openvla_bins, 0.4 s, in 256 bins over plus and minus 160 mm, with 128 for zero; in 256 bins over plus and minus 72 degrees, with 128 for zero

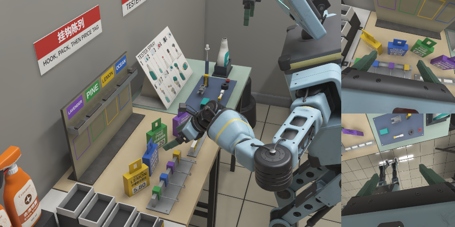R 337 -412 1621, 2 84 55, 34 -52 78, 110. L 11 87 1354, -66 42 62, 40 -51 76, 110. Base. Camera 997, -2 -84 -55

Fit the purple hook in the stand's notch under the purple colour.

128 128 128 128 128 128 255 132 136 126 128 126 123 255 128 128 128
